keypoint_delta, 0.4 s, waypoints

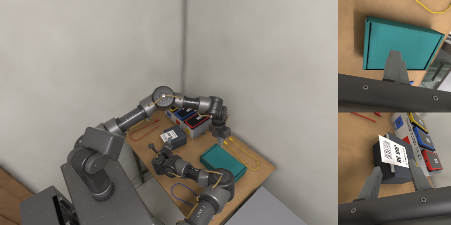R -40 919 678, 14 38 91, 50 -82 27, 49. L 256 870 635, 17 96 -20, 62 -26 -74, 0. Base. Camera 1018, -2 70 71, 100 3 0

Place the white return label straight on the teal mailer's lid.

R468498515514500499510497497 L500500499503499498498502504 B500500500
